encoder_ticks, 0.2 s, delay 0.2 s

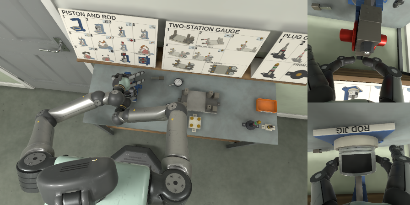R joints 64 5 -121 87 -5 -82 36, 562 59 56, 87 0 -50, 0 100 0, 77, tips 0 -52 145, 23 78 145, 0 43 145, -23 77 145. L joints 39 28 -61 116 -21 -85 -1, 600 55 222, 78 1 -62, -5 100 -4, 14, tips 0 17 129, 23 -102 129, 0 -15 131, -23 -100 131. Torso joints 849. Base. Camera 156 -157 1307, 27 3 -96, 12 -99 0
2775,2100,666,3043,1995,1116,2456,77,0,-52,145,23,78,145,0,43,145,-23,77,145,2494,2371,1358,3364,1811,1078,2033,14,0,17,129,23,-102,129,0,-15,131,-23,-100,131,849,0,0,2048

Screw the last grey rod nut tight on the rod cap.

2776,2101,666,3045,1995,1115,2457,62,0,-38,144,23,78,145,0,23,142,-23,78,145,2484,2325,1377,3341,1815,1007,2030,15,0,18,129,23,-103,129,0,-16,131,-23,-104,128,850,0,0,2048
